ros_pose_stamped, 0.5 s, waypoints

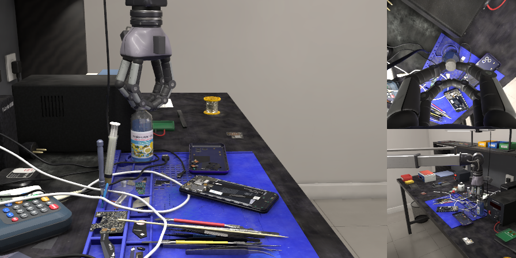R 630 770 902, 1 1 -100, 56 -83 0, 13, tips 19 -15 143, 18 14 143, -18 5 140, -18 -5 140. Camera -198 742 1087, 96 -7 -27, -7 -100 1
pose: {position: {x: 0.6296, y: 0.7697, z: 0.9022}, orientation: {x: -0.956, y: -0.292, z: -0.006, w: 0.003}}
gripper: {position: 0.0132}
thumb: {thumb_x: 0.0187, thumb_y: -0.0153, thumb_z: 0.1434}
index: {index_x: 0.0184, index_y: 0.0139, index_z: 0.1426}
middle: {middle_x: -0.0184, middle_y: 0.0047, middle_z: 0.1401}
ring: {ring_x: -0.0184, ring_y: -0.0050, ring_z: 0.1402}

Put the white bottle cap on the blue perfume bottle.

pose: {position: {x: 0.6268, y: 0.7822, z: 0.9014}, orientation: {x: -0.999, y: 0.048, z: -0.006, w: 0.003}}
gripper: {position: 0.0000}
thumb: {thumb_x: 0.0185, thumb_y: 0.0101, thumb_z: 0.1306}
index: {index_x: 0.0184, index_y: -0.0233, index_z: 0.1202}
middle: {middle_x: -0.0184, middle_y: -0.0204, middle_z: 0.1234}
ring: {ring_x: -0.0184, ring_y: 0.0203, ring_z: 0.1235}
